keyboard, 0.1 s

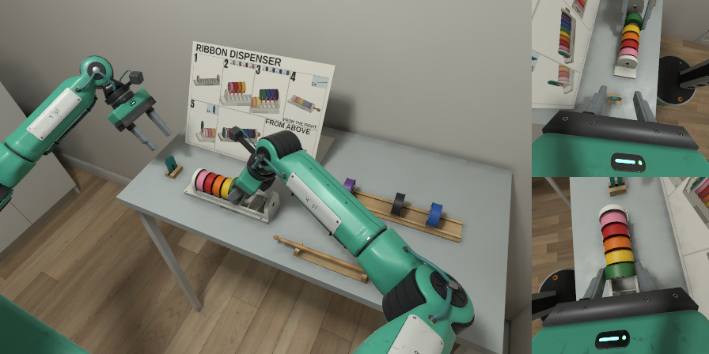R -124 638 564, -52 81 27, 45 0 89, 54. L -328 563 686, 53 80 -27, -46 0 -89, 50. Base. Camera 695, -6 73 68, 100 9 0

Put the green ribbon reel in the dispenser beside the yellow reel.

R> f2 x9
